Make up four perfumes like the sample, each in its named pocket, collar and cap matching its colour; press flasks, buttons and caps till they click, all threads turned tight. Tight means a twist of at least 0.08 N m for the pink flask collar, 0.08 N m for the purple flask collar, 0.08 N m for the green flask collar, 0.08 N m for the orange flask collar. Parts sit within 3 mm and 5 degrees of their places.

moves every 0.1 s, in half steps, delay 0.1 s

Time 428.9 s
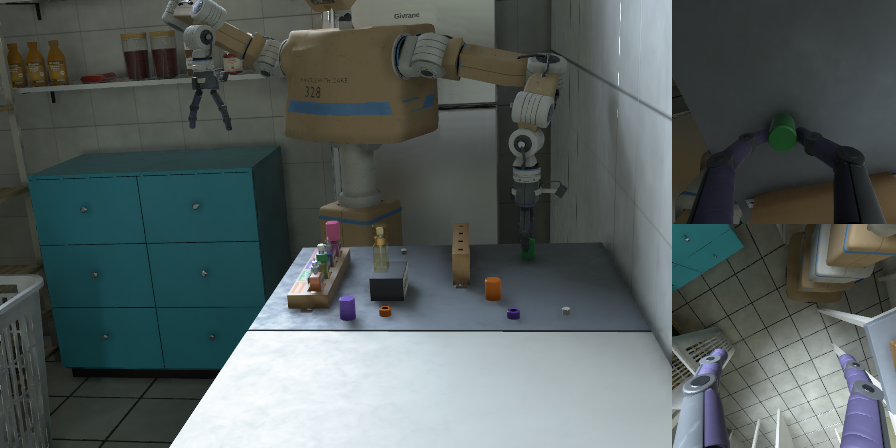C515 R409568768500600500578500438126t500426646i500574647e389493817 L601634660500600500466500406025t500519646i500478646e623546704

hold
hold
L498492502
L492476502500504500500
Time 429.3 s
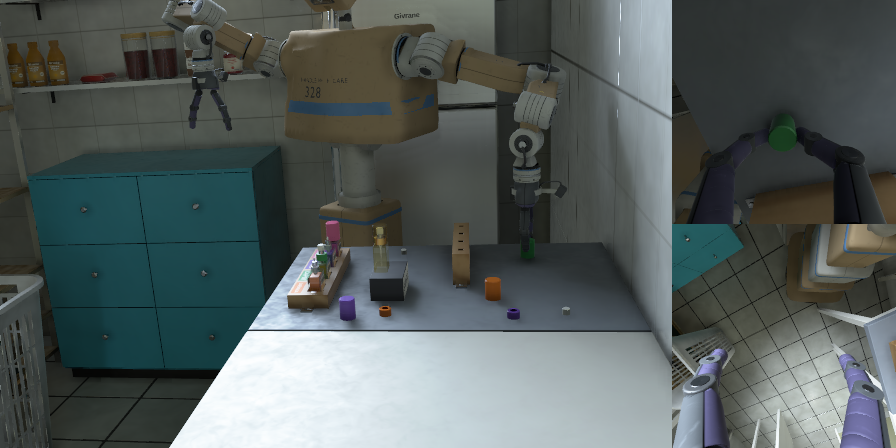C515 R409568768500600500578500438126t500426646i500574647e389493817 L601634660500600500466500406025t500519646i500478646e622550705

L484458500500508500500
L462444494500512500500
L440438490500516500500e488430454
L418440486500518500500e474428440
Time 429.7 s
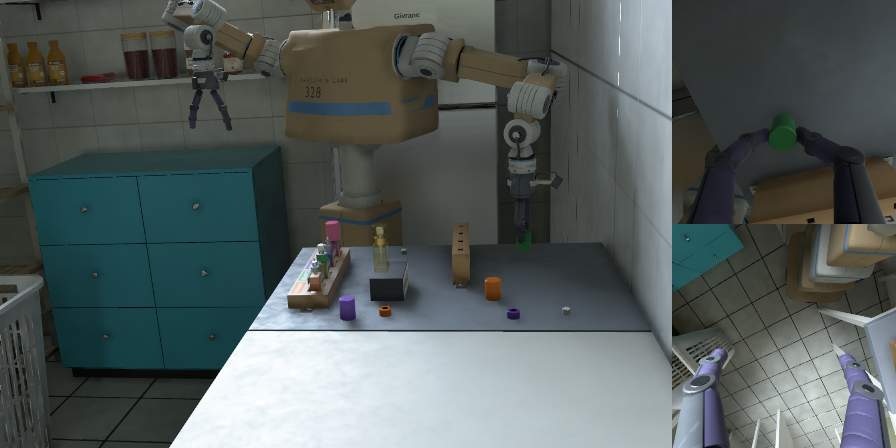C515 R409568768500600500578500438126t500426646i500574647e389493817 L597627659500600499461500408025t500519646i500478646e622545703

L402450486502520500500
L396456482502520500500
L396462482502518500500
L396468482500516502500
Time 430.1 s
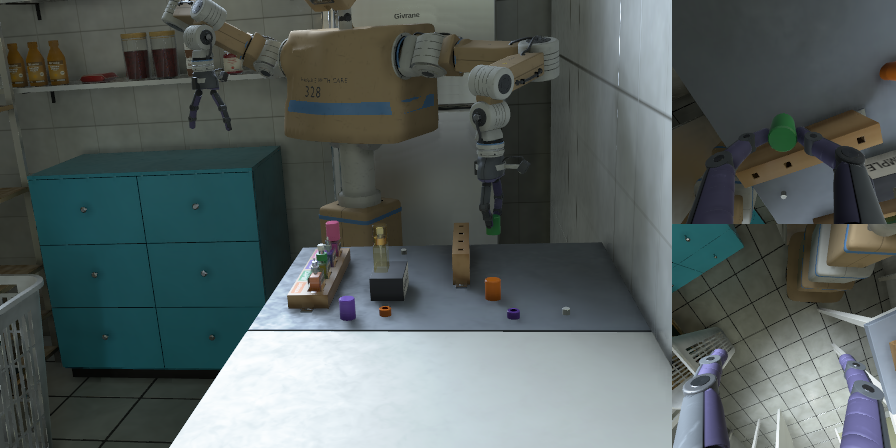C515 R409568768500600500578500438126t500426646i500574647e389492817 L578617656501600500448500414025t500519646i500478646e614532689

L394470480500518502500
L394474482500518502500
L392476480500518502500
L392478480500518502500
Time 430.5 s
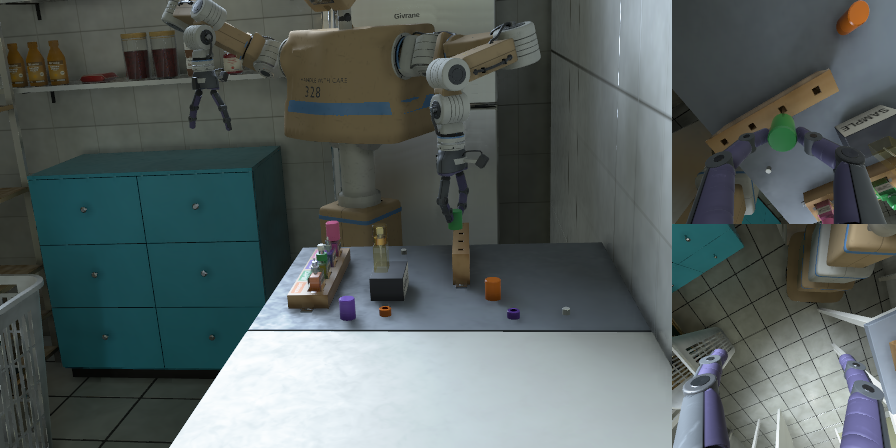C515 R409568768500600500578500438126t500426646i500574647e389492817 L556611651501600500438501421025t500519646i500478646e598523677

L392480480500518500500
L392484482500516502500
L392484482500516502500
L390486480498518502500
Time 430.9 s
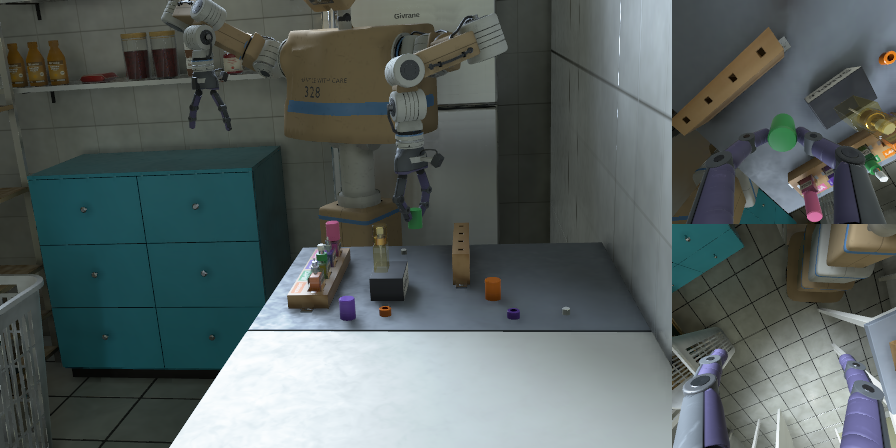C515 R408568768500600500578500438126t500426646i500574647e389492817 L534608647501600501429501430025t500519646i500478646e577519669

L394488480498518500500
L390492480498520500500
L394494482500518500500
L396496482500520502500
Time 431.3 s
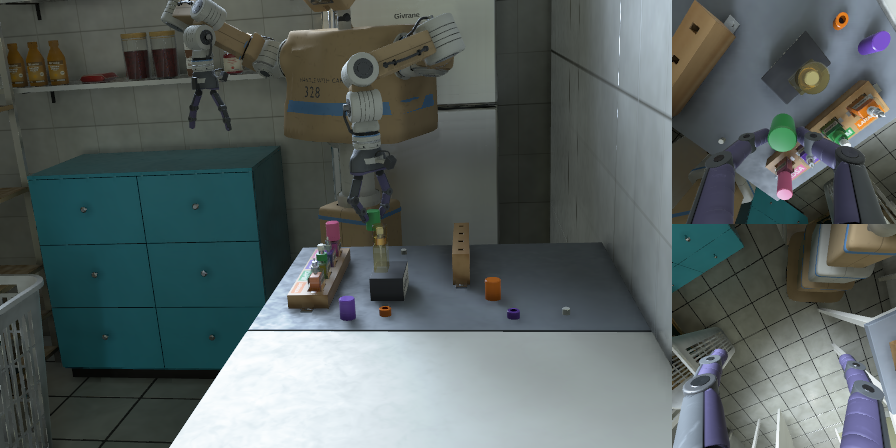C515 R408568768500600500578500438126t500426646i500574647e389492817 L510606642501600501420501440025t500519646i500478646e553517667

L404498482498520502500
L420502484498518502500
L436508488498516500500
L460514492496512500500
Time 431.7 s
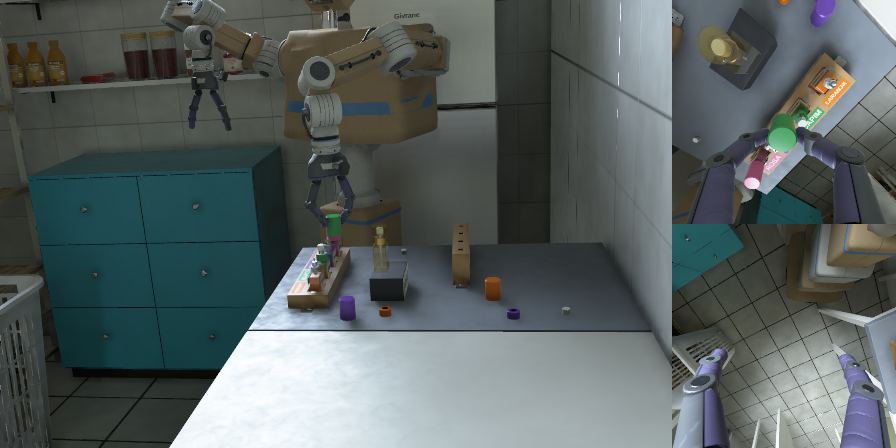C515 R408568768500600500578500438126t500426646i500574647e389492818 L490607638501600502412501452025t500519646i500478646e528521674

L480516496496508502500
L498512500498504502500
hold
hold
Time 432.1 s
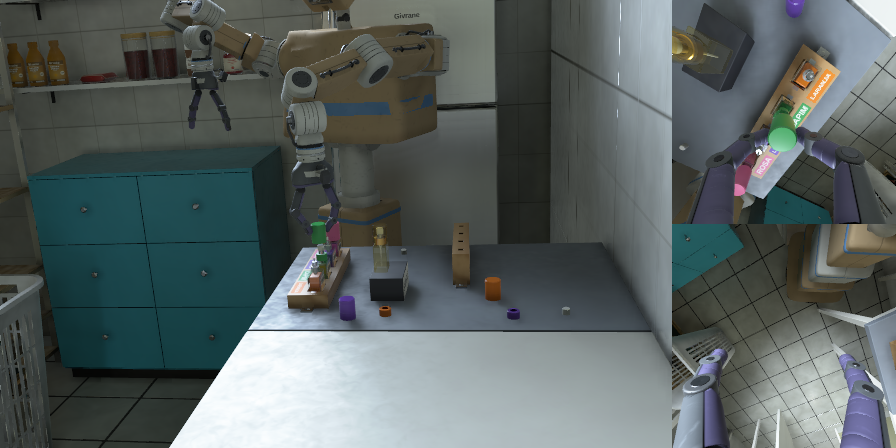C515 R408568768500600500578500438126t500426646i500574647e389492818 L483610637501600501409501458025t500519646i500478646e518527680

hold
hold
hold
L508498504
L512498506
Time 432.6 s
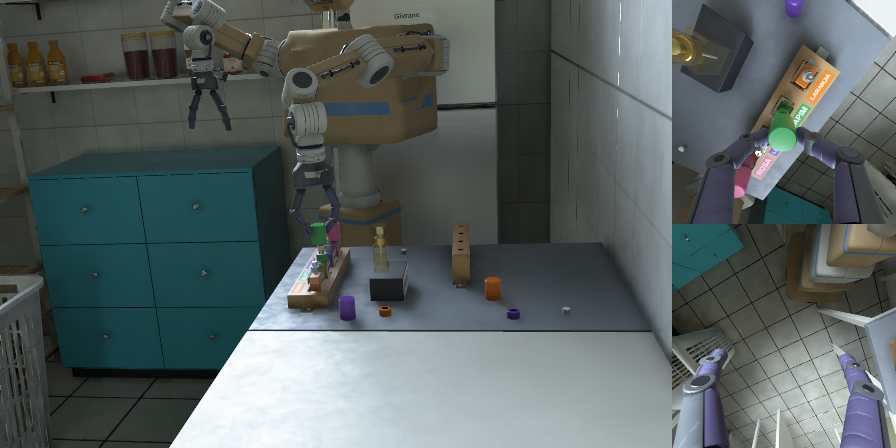C515 R408568768500600500578500438126t500426646i500574647e389492818 L483610637500600500409501458025t500519646i500478646e518527679

hold
hold
hold
L504500506
L502506506500500498500
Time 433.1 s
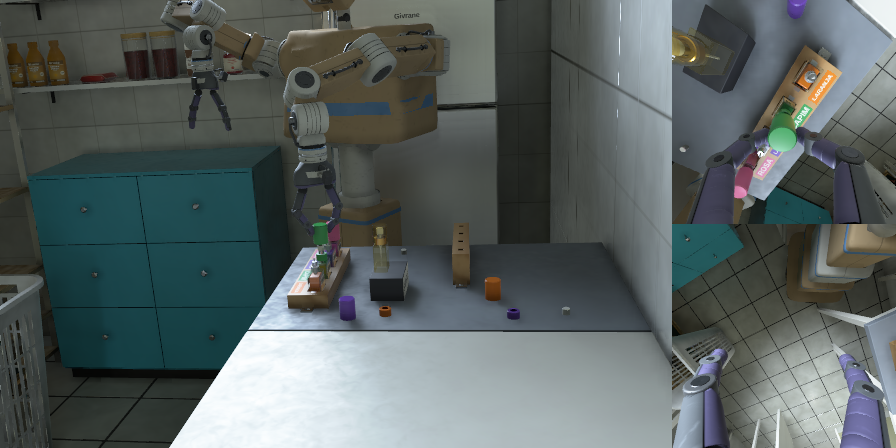C515 R408568768500600500578500438126t500426646i500574647e389492818 L484610637500600500409500458025t500519646i500478646e520526678

L504512506
L504518506
L506520504498500500500
L506522504
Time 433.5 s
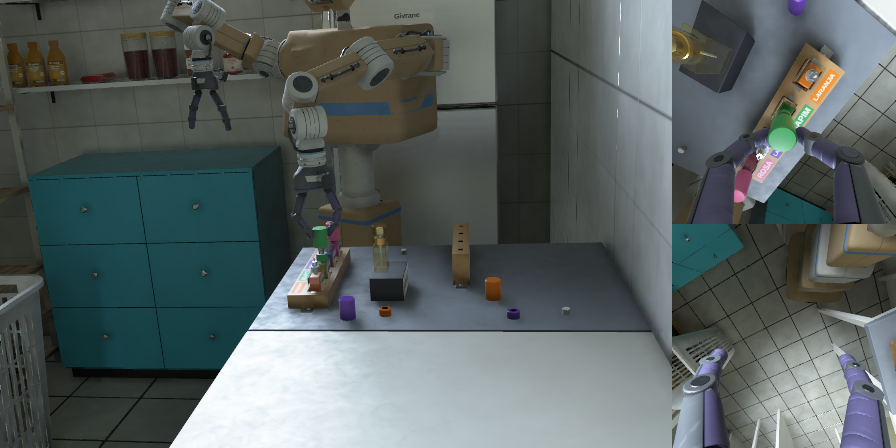C515 R408568768500600500578500438126t500426646i500574647e389492818 L484613637501600500409501458025t500519646i500478646e518529679

L504518504
L504516504
L504516504
L504514504
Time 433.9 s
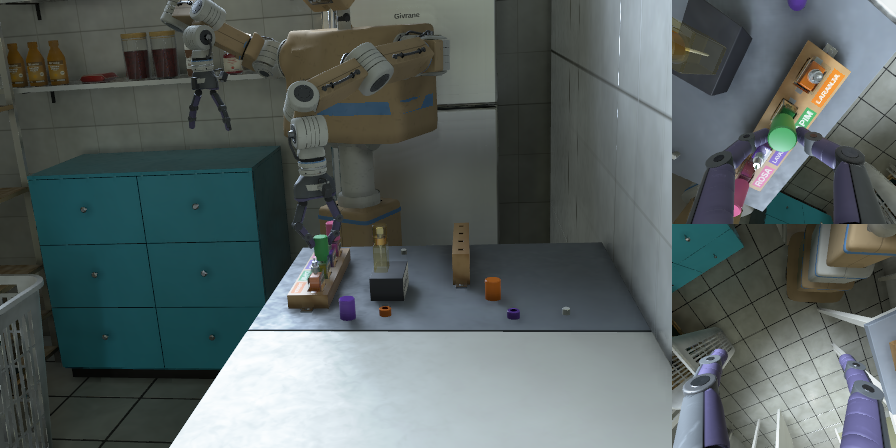C515 R408568768500600500578500438126t500426646i500574647e389492818 L484618637502600500409501458025t500519646i500478646e518532680

L504512504
L506510504
L506512506
hold
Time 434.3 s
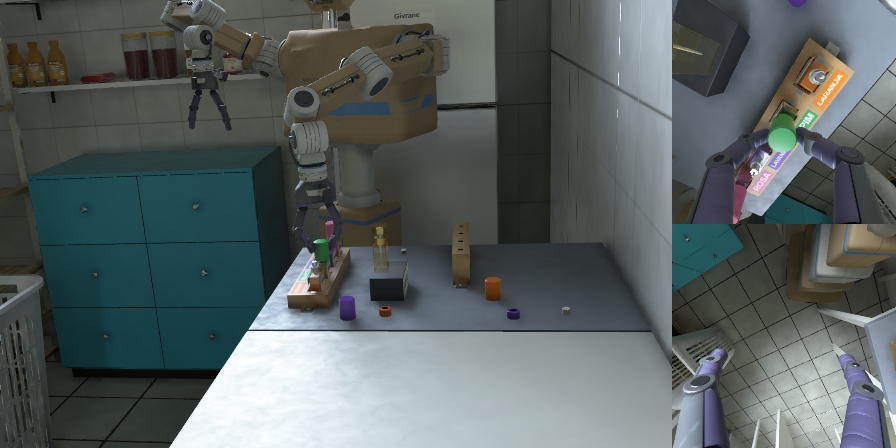C515 R408568768500600500578500438126t500426646i500574647e389492818 L484620637501600500409501458024t500519645i500478646e517534680

L506510504
L506508504
L506500504
L506494504
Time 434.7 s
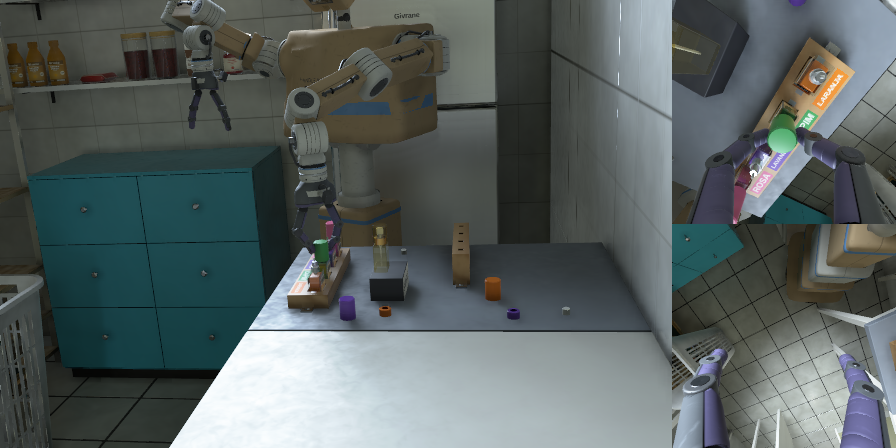C515 R408568768500600500578499438126t500426646i500574647e389492817 L484621637501600499409501458024t500519645i500478646e517534680

L506492504
L506490504
hold
hold
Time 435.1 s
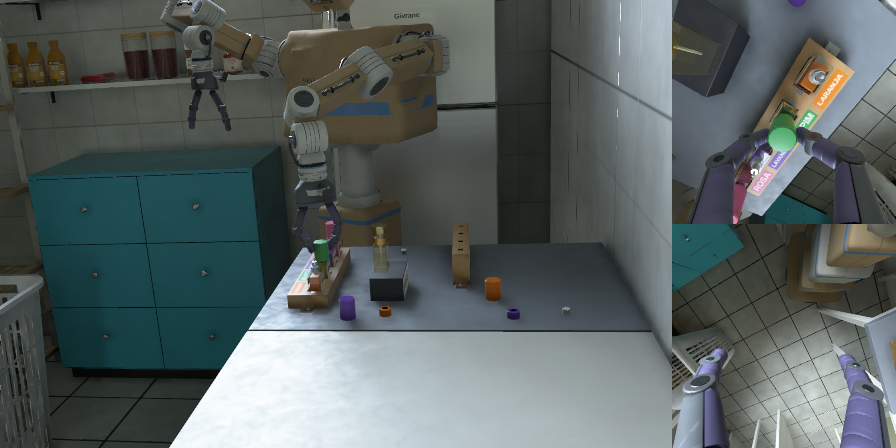C515 R408568768500600500578500438126t500426646i500574647e389492818 L484620637502600500409501458025t500520645i500478646e517533680

hold
L506494506t500493498i500512496
L506496506t500499500i500501500
Lt500502500i500498500
